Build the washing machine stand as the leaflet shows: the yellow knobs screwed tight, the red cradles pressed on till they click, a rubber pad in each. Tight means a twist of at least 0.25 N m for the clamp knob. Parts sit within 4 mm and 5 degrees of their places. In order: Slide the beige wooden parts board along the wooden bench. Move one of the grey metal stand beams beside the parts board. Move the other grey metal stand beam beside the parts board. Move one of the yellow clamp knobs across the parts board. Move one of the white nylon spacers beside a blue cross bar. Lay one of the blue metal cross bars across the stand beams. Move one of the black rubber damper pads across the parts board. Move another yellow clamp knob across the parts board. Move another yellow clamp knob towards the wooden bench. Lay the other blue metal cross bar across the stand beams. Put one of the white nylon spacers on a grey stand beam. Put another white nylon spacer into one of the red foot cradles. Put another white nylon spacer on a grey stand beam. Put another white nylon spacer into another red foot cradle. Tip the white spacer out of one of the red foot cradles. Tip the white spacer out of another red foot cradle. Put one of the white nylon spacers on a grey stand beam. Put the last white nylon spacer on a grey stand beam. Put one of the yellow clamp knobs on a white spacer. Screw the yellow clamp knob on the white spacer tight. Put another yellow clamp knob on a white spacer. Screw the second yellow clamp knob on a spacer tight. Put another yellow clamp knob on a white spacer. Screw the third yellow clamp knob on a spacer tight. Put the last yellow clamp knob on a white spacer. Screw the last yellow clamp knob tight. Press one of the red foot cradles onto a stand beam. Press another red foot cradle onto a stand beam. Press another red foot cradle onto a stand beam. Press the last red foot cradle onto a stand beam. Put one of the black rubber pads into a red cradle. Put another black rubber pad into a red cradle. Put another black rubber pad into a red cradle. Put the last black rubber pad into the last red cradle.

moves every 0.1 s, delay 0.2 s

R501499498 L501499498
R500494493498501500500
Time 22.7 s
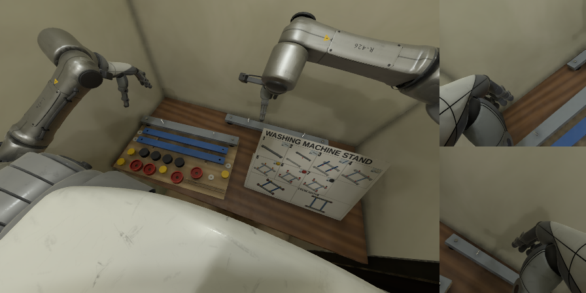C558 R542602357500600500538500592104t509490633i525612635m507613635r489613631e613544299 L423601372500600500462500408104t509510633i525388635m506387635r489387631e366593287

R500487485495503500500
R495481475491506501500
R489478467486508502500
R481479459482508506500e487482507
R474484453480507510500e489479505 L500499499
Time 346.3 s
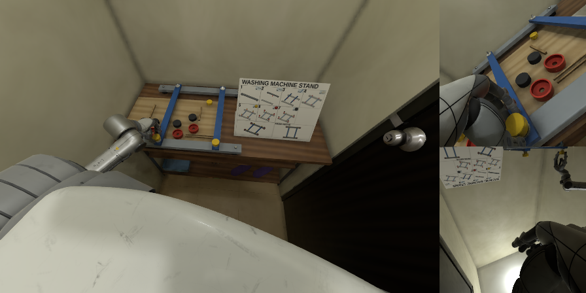C558 R571632213549418528441491580104t509490633i525612635m507613635r489613631e534604137 L422659363500600500494500400034t514475634i526425636m506425635r489455563e379617261

L502500501500445501500m501500500e568535530
L503500500499464502500r500500503
L502500500499485502500t500499500i500501500
L500500499
hold
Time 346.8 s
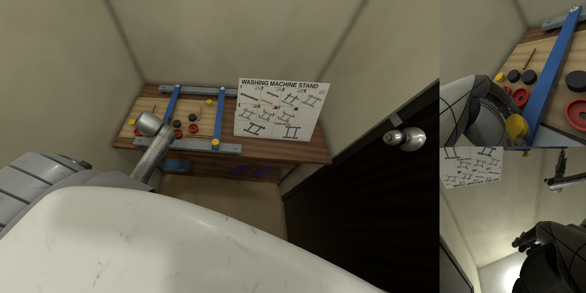C558 R571632213550418528441491580104t509490633i525612635m507613635r489613631e533604137 L422659363501600501576500435039t514477634i526422636m507422635r489457570e411638268

hold
hold
L501500500500501500500t500498501i500504500m500503500
L501499500500502500500t501496501i500505500m500505500
L500499500500502500500i500506500m500505500
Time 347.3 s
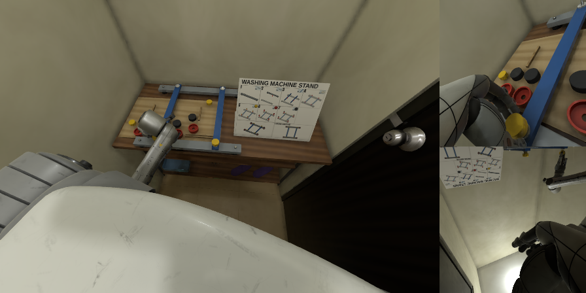C558 R571632213550418528441491580104t509490633i525612635m507613635r489613631e533604137 L422659363500600500578501437038t514476634i526422636m507422635r489457571e413638270

L500499500500506500500t501494500i500501500m499500500
L501500500500525500500t501492498i499505499m500504499
L500500500500545501500t502476493i498512497m500511496r500500498e443472476
L499499499500556500500t504464486i498518494m500518493r500500497
L499499499500559499500t504463485m499517493r500500497
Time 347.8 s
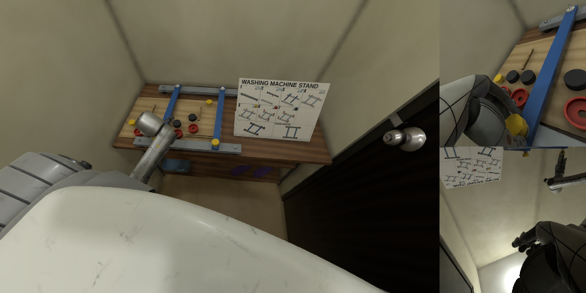C558 R571632213550418528441491580104t509490633i525612635m507613635r489613631e533604137 L422659363499600500567500426031t515473635i526427636m507425635r489457571e407636267

L499499500500559499500t504464486m499517493r500500497
L499499500500555499500t503466487i497515495r500500497
L499498500500535499500t503469489i497514496m499516494r500500497
L499498501500514499500t502471490i498513496m499514495r500499497
Lt502474492i498512497m499513496r500499497
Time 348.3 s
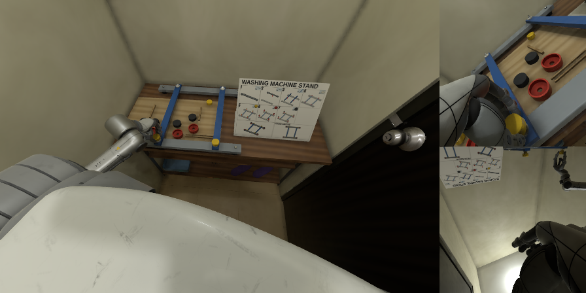C558 R571632213549418528441491580104t509490633i525612635m507613635r489613631e533604138 L422659363498600500473499404027t515471634i526429635m507427635r489457567e373610263

Lt502476492i498511497m500512496r500499497
Lt501482495i498508498m500509497
L500499501500499500500t500494499i500503499m500503499r500500501
L500499501500498500500t500501500i501500500m499500500
L500499501500497500500
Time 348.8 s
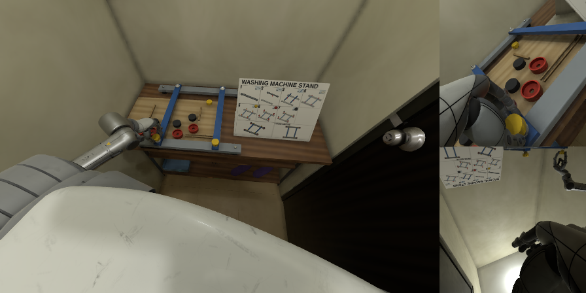C558 R571632213549418528441491580104t509490633i525612635m507613635r489613631e533604137 L422659363499600500461500408028t515471634i526428635m507426635r489455562e369604264

L500499501500494500500i500499500m500499500
L500499500500476500500t500500499
L500499500501455500500t500502500i499497500m500497500
L501499500501443501500t499504500i499495500m500495500r500501503
L502500500500441501500i498496499m500496499r500501505
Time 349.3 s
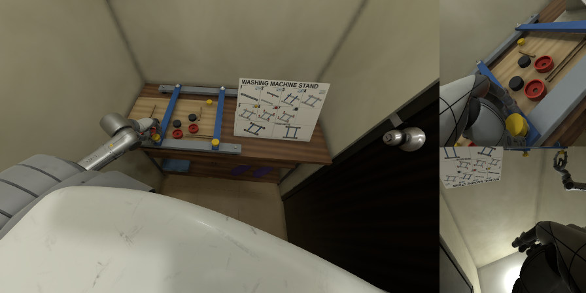C558 R571632213549418528441491580104t509490633i525612635m507613635r489613631e533604137 L422659363500600500476500403033t515474634i527426636m507424636r489455564e373610262

L503500500500441501500t500501500i499498500m500499500r500501506e573546524
L503500500500445501500m500502500
L503500500499464502500r500500503
L502500500499485502500
hold
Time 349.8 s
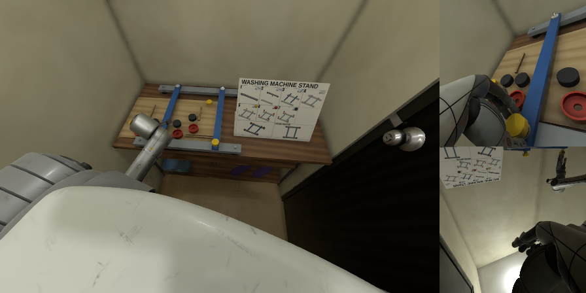C558 R571632213550418528441491580104t509490633i525612635m507613635r489613631e533604137 L421659363501600501569500427040t514477634i525421635m506421635r489457570e408637266

hold
hold
hold
L501500501500501500500t501497500i500504500m500504500
L501500500500502500500t501495500i500505500m500505500
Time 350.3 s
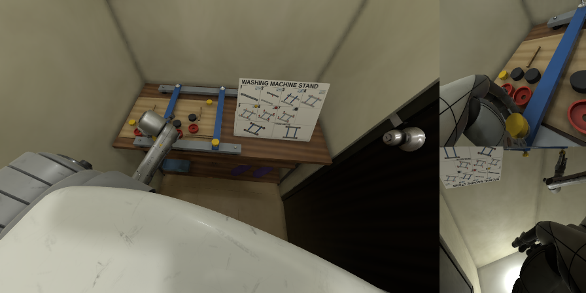C558 R571632213549418528441491580104t509490633i525612635m507613635r489613631e533604137 L422659363499600501578501437039t514477634i525422636m506422635r489457571e413639270

L501499500500503500500i500505500m500505500
L501499500500506500500t501496500i500506500m500501500
L500500500500525500500t500493499i500505499m500504499e468486486
L500500500499545500500t502476493i499512496m500512495r500500497
L500499499500556500500t504462485i498518494m500518492e429458476
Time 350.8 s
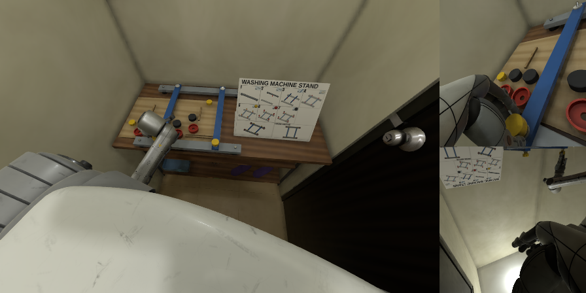C558 R571632213549418528441491580104t509490633i525612635m507613635r489613631e533604137 L422659363499600500575501433032t515473634i525426636m506426636r489457571e411638269

L500499499500558499500t504462485r500500497
L501499500500559499500t504463485i497518494m499518493r500500497
L501499500500555499500t504464486m499517493r500500497
L501498500500536499500t503467488i498517495m499516494r500500497
Lt503470489i499516495m500514495r500499497
